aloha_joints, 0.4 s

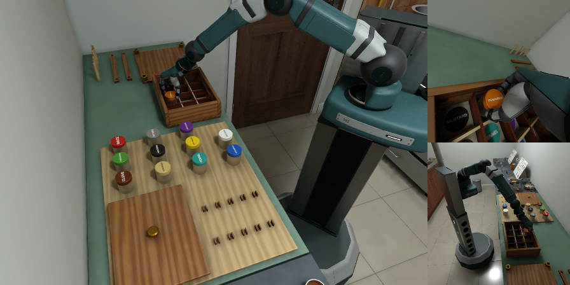R joints 81 60 74 9 9, 190 -698 83, 10 1 -100, 3 -100 -1, 31, tips 15 15 124, 15 76 126, 6 45 67. Torso joints 750. Base. Camera 921 7 767, -60 -40 -70, -56 83 1
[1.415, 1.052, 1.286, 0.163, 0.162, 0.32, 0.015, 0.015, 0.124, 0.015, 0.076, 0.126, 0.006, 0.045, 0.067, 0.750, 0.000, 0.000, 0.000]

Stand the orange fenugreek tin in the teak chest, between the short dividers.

[1.415, 1.072, 1.278, 0.147, 0.162, 0.34, 0.015, 0.012, 0.124, 0.015, 0.078, 0.126, 0.006, 0.045, 0.067, 0.750, 0.000, 0.000, 0.000]
